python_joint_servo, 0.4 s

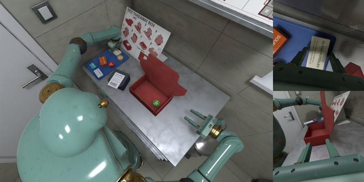R joints 40 37 -10 81 153 -113 143, 510 -229 982, -2 98 -22, 100 2 1, 45. L joints 101 45 -118 48 120 -87 123, 588 529 879, -2 26 -97, 100 6 -1, 70. Torso joints 290. Base. Camera 181 -191 1670, 29 35 -89, 72 -70 -4
right.servo_j([0.690, 0.643, -0.169, 1.410, 2.677, -1.972, 2.501])
right.gripper.move(0.045)
left.servo_j([1.768, 0.789, -2.066, 0.841, 2.087, -1.517, 2.148])
left.gripper.move(0.070)
torso.move(0.290)
base.move(0.000, 0.000, 0.000)

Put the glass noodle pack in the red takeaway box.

right.servo_j([0.688, 0.644, -0.167, 1.411, 2.678, -1.972, 2.500])
left.servo_j([1.811, 0.806, -2.064, 0.876, 2.094, -1.562, 2.174])
left.gripper.move(0.047)
